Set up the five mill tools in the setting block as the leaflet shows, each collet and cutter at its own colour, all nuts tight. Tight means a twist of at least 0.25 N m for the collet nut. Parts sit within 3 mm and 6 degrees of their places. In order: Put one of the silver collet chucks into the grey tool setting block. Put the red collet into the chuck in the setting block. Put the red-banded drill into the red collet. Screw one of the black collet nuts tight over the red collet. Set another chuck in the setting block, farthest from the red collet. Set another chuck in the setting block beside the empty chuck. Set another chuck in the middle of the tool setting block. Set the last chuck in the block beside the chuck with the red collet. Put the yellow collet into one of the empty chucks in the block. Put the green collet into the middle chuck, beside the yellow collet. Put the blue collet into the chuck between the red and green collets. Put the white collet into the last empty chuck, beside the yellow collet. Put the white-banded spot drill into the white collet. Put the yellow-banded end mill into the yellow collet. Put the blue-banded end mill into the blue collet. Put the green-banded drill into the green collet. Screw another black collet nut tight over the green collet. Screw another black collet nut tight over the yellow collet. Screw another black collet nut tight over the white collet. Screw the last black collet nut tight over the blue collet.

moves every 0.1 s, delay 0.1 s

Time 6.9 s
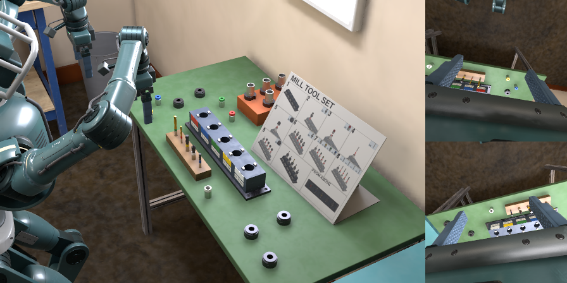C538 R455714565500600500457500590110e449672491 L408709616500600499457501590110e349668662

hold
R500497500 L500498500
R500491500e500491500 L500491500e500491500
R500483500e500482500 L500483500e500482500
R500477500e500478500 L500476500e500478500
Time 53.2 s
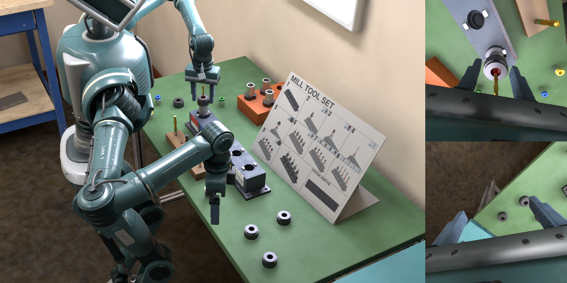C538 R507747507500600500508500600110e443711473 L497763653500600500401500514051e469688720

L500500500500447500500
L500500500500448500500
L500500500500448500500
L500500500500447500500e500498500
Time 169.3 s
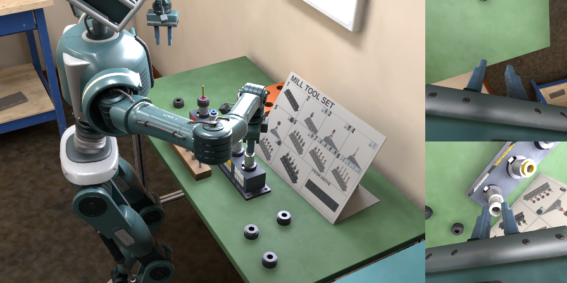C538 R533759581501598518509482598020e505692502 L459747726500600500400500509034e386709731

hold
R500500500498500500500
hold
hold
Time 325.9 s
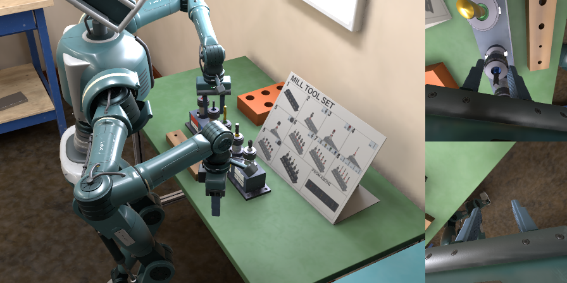C538 R507747507500600500491500400054e442706472 L506764635501600500400501506042e483691705

L499500500500553502500
L499500500501553502500e501498498
L498500500501553501500
L498500500501553501500
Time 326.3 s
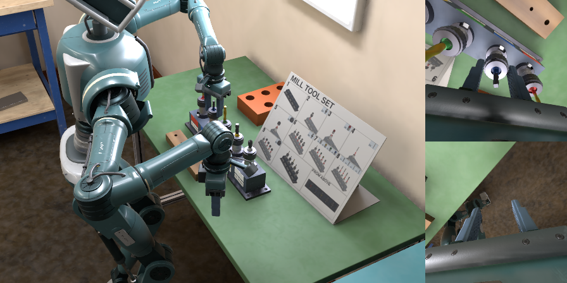C538 R507747507500600500491500400054e442706472 L506764635501600500435501576042e483692705

L499500500501553502500
L499500500501552502500
L499500500501552501500
L499500501501553501500
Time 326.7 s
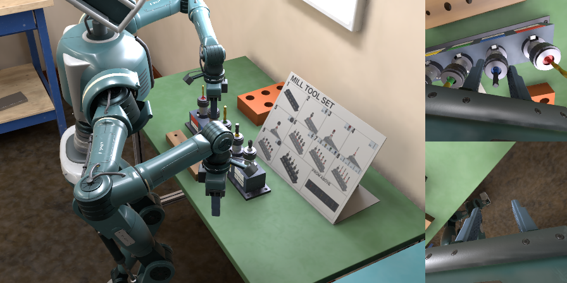C538 R507747507500600500491500400054e442706472 L506764635500600500508500600042e483693705

L499500501501551501500e500497500
L499500501501544500500
L499500500501534500500
L500500500500519500500
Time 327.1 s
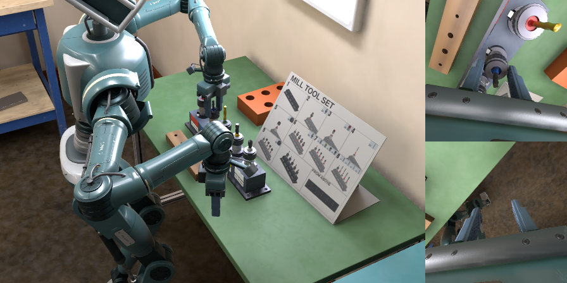C538 R507747507500600500491500400054e442706472 L506764635500600500573500568042e483693705

L500500501500506501500
hold
hold
L499500500501486499510
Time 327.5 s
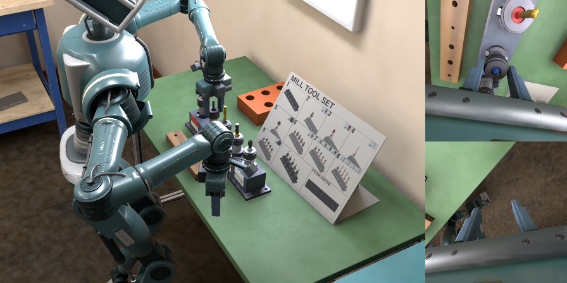C538 R507747507500600500491500400054e442706472 L506764635500600500584500554042e483693705

L499500500501471499509
L500500500500459500500
L501500500499451500500e500498499
L501500500500447499500
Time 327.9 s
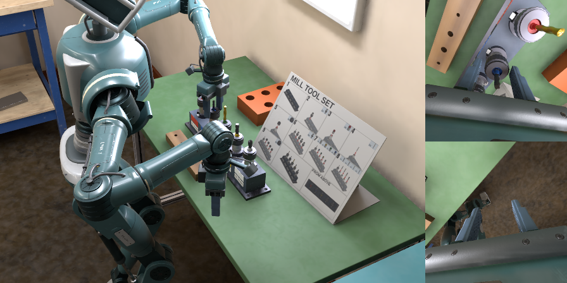C538 R507747507501600500491500400054e442706472 L506764635500600501558500582051e483693705

L500500500500446499500
L499500500500445499500
L500500500500446500500e500498500
L500500500500446500500
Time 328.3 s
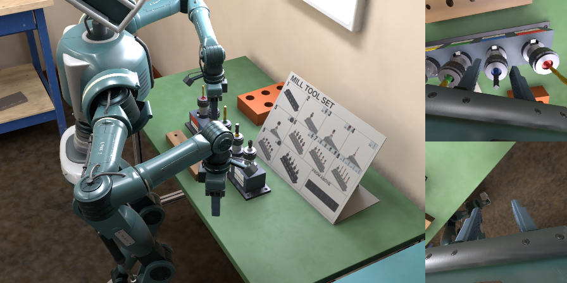C538 R507747507501600500491500400054e442706472 L506764635500600501480500598051e483693705

L500500500500446499500
L500500500500446499500
L500500500500446499500e500497500
L500500500500446499500
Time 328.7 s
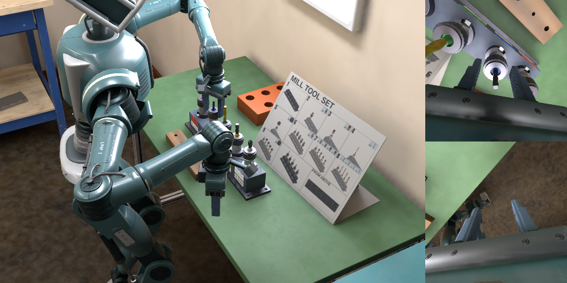C538 R507747507500600500491500400054e442706472 L506764635500600501415500553051e483692705

L500500500500446499500
L500500500499445500500e499498501
L500500500499445500500
L500500500500446499500
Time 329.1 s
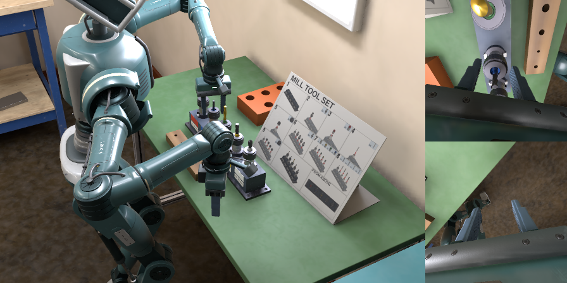C538 R507747507500600500491500400054e442706472 L506764635500600500403500474051e483691705

L500500500500446499500
L500500500500446499500e500496499
L500500500500446500500
L500499500500446500500
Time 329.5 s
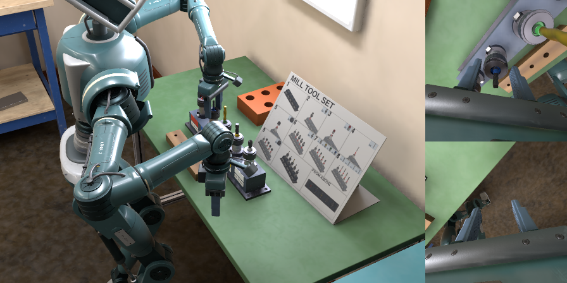C538 R507747507500600500491500400054e442706472 L506764635500600500453500412051e483691705

L500500500500446500500
L500500500500445500500e500498500
L500500500500445499500
L500500500501446499500
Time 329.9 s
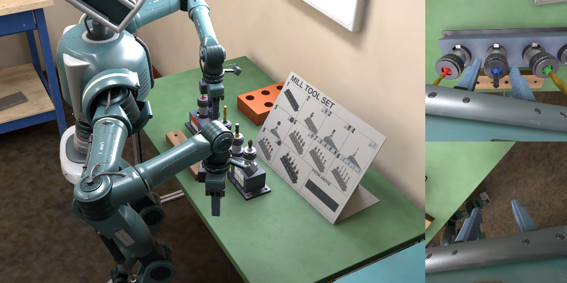C538 R507747507501600500491500400054e442706472 L506764635500600500532500405051e483690704

L500500500500448500500e500495499
L500500500500455500500
L500500500500467500479
L500500500500495500500
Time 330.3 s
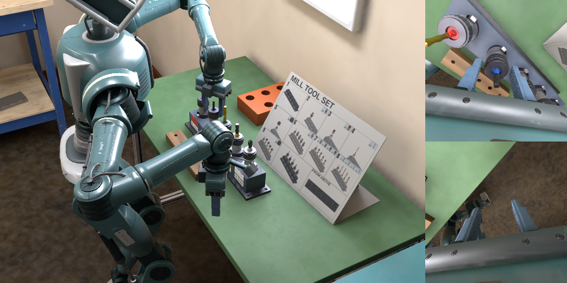C538 R507747507501600500491500400054e442706472 L506764635500600500589500454051e483689704

L500500500500521500500
L500500500500540500500
L500500500500550500500
L500500500500554500500
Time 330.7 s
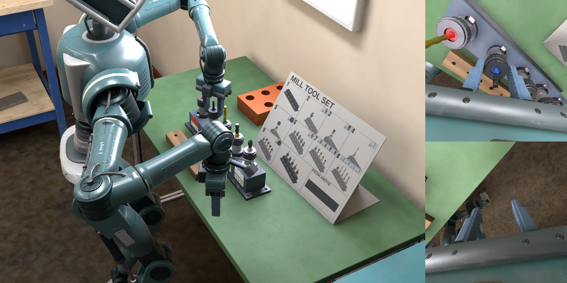C538 R507747507500600500491500400054e442706472 L506764635500600501577500437042e483689704

L500500500500554501500
L500500500500554501500
L500500500500554501500e500499500
L500500500500554501500
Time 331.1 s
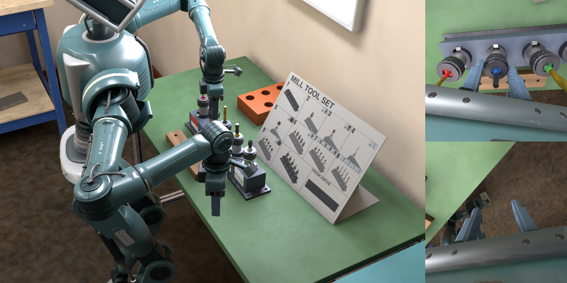C538 R507747507500600500491500400054e442706472 L506764635500600501507501400042e483691704

L500500500500554501500
L500500500500554501500
L499500500499554501500
L499500499499554501500e499501502
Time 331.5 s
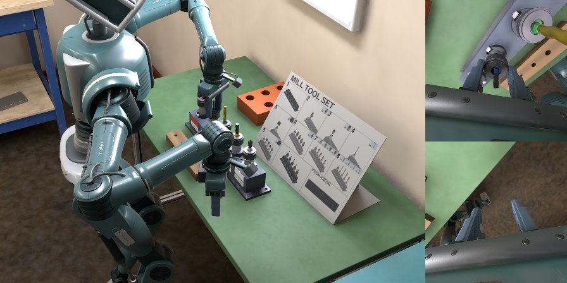C538 R507747507500600500491500400054e442706472 L506764635500600501432501427042e483691704

L499500499500554501500
L499500499500554501500
L499500499500553502500
L499500499500546502500
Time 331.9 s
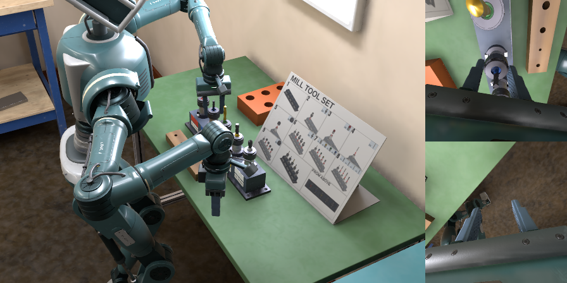C538 R507747507500600500491500400054e442706472 L506764635501600501400501498042e483692705

L499500499500536502500e501499498
L498500500500527501500
L498500500500522501500
L498500500500519502500
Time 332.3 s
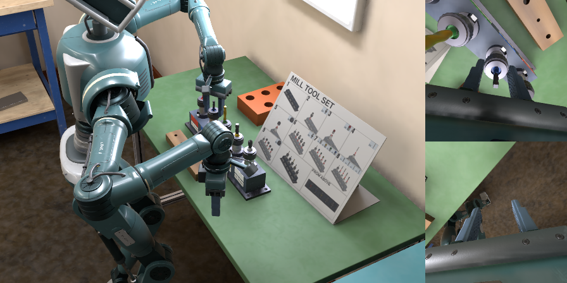C538 R507747507500600500491500400054e442706472 L506764635501600500415501553042e483692705

L499500500500518502500
L498500500501518501500
L498500500501519501500
L499500500501519501500
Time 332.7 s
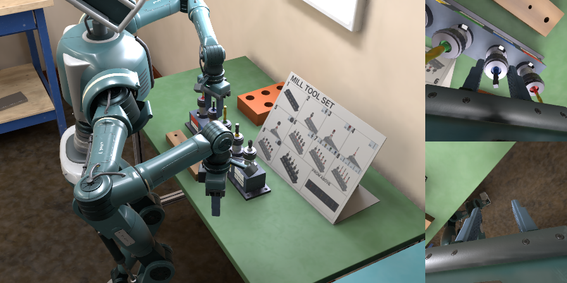C538 R507747507500600500491500400054e442706472 L506764635501600500433501575042e483692705

L499500500500518502500
L498500500501518501500
L498500500501518501500
L499500500501518501500
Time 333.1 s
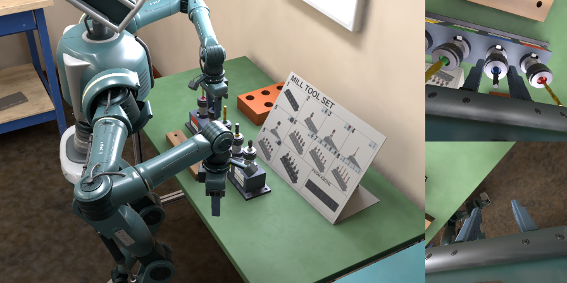C538 R507747507500600500491500400054e442706472 L506764635501600500457500590042e483693705

L499501501500519501500
L499501501500519501500
L499500501501519501500
L499500500501519501500e501495498
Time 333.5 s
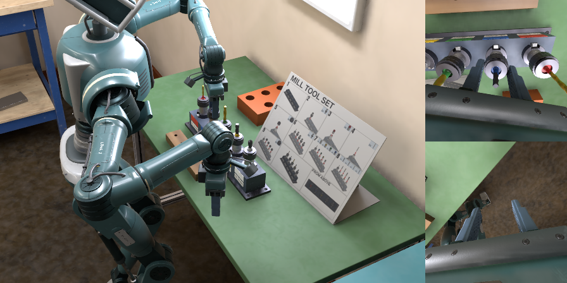C538 R507747507500600500491500400054e442706472 L506764635500600499483501599042e483693705

L499501500501518500500
L499501500501514500500
L499501500500510500500
L500501500500508500500
